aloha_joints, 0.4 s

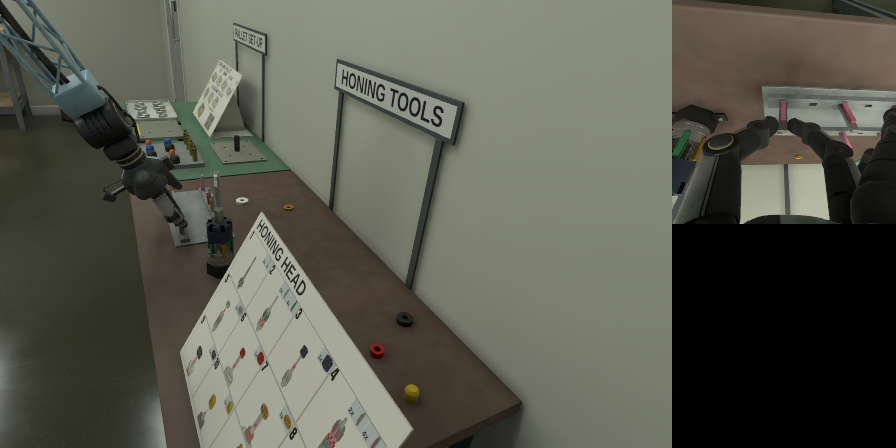R joints -24 27 -25 129 -45 4 -6, 666 -39 70, 40 -22 -89, 57 82 6, 10, tips 0 -19 176, 30 125 157, 0 14 178, -30 123 158. Torso joints 436. Camera 15 -759 580, 80 36 -48, 45 -89 9
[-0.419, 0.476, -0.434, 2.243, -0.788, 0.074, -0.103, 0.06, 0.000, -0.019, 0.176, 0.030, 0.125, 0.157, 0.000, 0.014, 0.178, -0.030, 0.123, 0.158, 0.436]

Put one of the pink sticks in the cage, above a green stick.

[-0.376, 0.434, -0.383, 2.239, -0.781, 0.121, -0.128, 0.00, 0.000, -0.008, 0.171, 0.030, 0.113, 0.165, 0.000, -0.004, 0.170, -0.030, 0.111, 0.168, 0.437]
